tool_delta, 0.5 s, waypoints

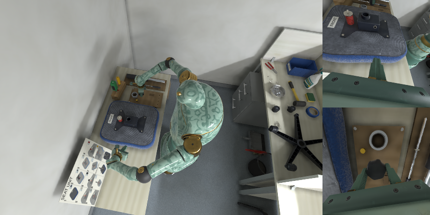R -131 1438 911, -1 100 -1, -7 1 100, 51. L -221 1366 368, 26 67 70, 94 0 -35, 0. Base. Camera 1517, 4 88 47, 100 -4 0

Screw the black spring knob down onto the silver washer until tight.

R599359431500501460490 L499500500 B500500500
